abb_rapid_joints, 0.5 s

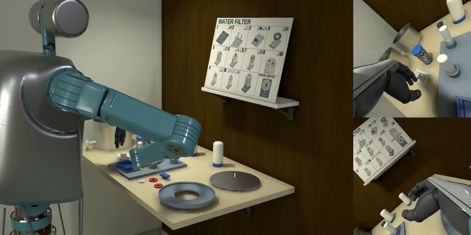R joints 77 34 -117 115 -36 -75 -159, 522 -45 163, 57 81 -14, 82 -58 -4, 36, tips 15 21 124, 23 72 125, 6 72 125. L joints 32 42 -37 119 9 -110 82, 461 324 83, -6 7 -100, -66 -75 -1, 22, tips 15 -28 124, 24 -65 125, 7 -65 125. Torso joints 252. Base. Camera -273 -1287 618, 53 82 -23, 84 -54 1
T_ROB_R: MoveAbsJ [76.8,34.3,-117.2,114.8,-36.4,-74.5,-158.9], vmax, fine, tool0;
T_ROB_R: g_MoveTo 35.8;
T_ROB_R: Set_thumb [14.9,21.3,124.5];
T_ROB_R: Set_index [23.5,72.2,125.4];
T_ROB_R: Set_middle [6.2,72.0,125.2];
T_ROB_L: MoveAbsJ [32.2,42.2,-36.7,119.0,9.1,-110.3,81.9], vmax, fine, tool0;
T_ROB_L: g_MoveTo 22.3;
T_ROB_L: Set_thumb [15.4,-27.8,123.6];
T_ROB_L: Set_index [23.7,-65.0,124.7];
T_ROB_L: Set_middle [6.6,-65.4,124.5];
Set_torso [251.5];
Set_base [0.0,0.0,0.0];

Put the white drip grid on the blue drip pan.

T_ROB_R: g_MoveTo 36.1;
T_ROB_R: Set_thumb [15.3,21.8,124.4];
T_ROB_R: Set_index [23.4,72.2,125.4];
T_ROB_R: Set_middle [6.1,72.1,125.1];
T_ROB_L: MoveAbsJ [34.8,37.9,-32.8,103.3,7.0,-108.1,91.1], vmax, fine, tool0;
T_ROB_L: g_MoveTo 24.1;
T_ROB_L: Set_thumb [15.4,-26.9,123.9];
T_ROB_L: Set_index [23.7,-65.7,125.1];
T_ROB_L: Set_middle [6.6,-66.5,125.0];
Set_base [0.0,0.1,0.0];
